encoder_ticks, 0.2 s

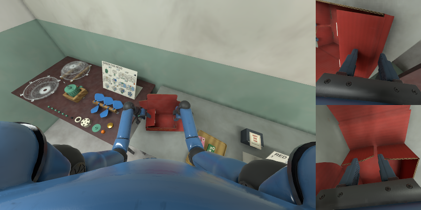R joints -9 10 85 6 -89 -84, 512 -122 83, 10 12 -99, -99 -5 -10, 45. L joints 2 4 91 28 -89 2, 487 126 99, 12 -47 -88, -2 88 -47, 50. Torso joints 777. Base. Camera 96 6 911, 54 4 -84, 7 -100 0
1947,2159,3017,2120,1041,1093,45,2071,2097,3078,2367,1039,2071,50,777,0,0,2048

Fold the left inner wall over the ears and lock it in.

1950,2166,2987,2121,1049,1091,45,1981,2091,3090,2228,1079,2144,50,776,0,0,2048
